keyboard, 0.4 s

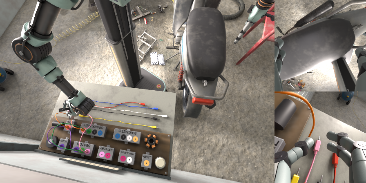R -497 793 241, -77 63 13, -14 -36 92, 23, tips 0 -21 146, 12 20 147, -12 20 146. L 500 623 588, 0 100 0, -65 0 -76, 126, tips 0 75 145, 12 -74 147, -12 -74 147. Base. Camera 844, -9 91 40, 100 10 0

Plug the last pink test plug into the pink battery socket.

R> a1 f10 w1 i1 l1
